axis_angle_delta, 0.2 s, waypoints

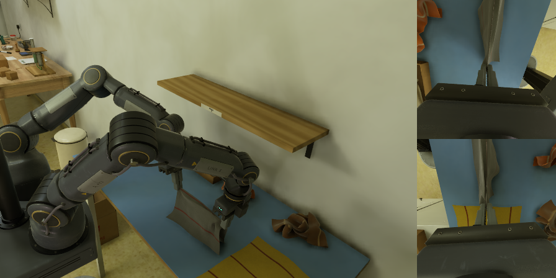R 450 -448 117, -1 16 -99, 100 7 0, 4. L 445 -211 117, 1 -17 -98, -100 -8 0, 3. Base. Camera -74 -911 784, 60 64 -48, 75 -66 6

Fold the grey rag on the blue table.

right position: 1.6 0.4 1.6; rotation: -0.12 -0.03 0.99 8.6; gripper: 0.5
left position: -2.1 -0.2 1.6; rotation: 0.08 0.05 1.00 8.5; gripper: 0.2
